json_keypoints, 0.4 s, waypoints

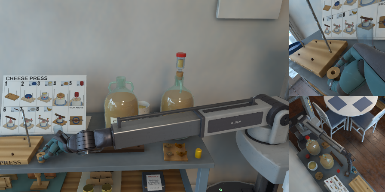R 1041 91 33, 79 23 -56, 27 -96 -1, 9, tips 15 24 121, 16 64 122, 7 34 83, -8 31 75, -17 31 66. Base. Camera 672 882 618, -6 -92 -38, -100 6 1
{"arm": {"points": [945.5, 63.2, 101.1, 1036.6, 104.9, 33.4, 1044.7, 76.6, 33.3], "thumb": [15.2, 24.4, 121.3], "index": [16.0, 63.5, 122.3], "middle": [6.7, 34.3, 83.2], "ring": [-8.4, 30.7, 74.6], "little": [-17.2, 31.3, 66.0]}, "base": [0.0, 0.0, 0.000]}

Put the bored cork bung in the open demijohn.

{"arm": {"points": [937.1, 64.8, 138.7, 1029.6, 101.9, 71.0, 1035.0, 82.6, 70.9], "thumb": [17.3, 46.9, 113.8], "index": [19.3, 41.1, 114.6], "middle": [6.6, 31.9, 76.5], "ring": [-8.3, 29.0, 68.4], "little": [-15.6, 30.2, 59.1]}, "base": [0.1, 0.0, 0.000]}
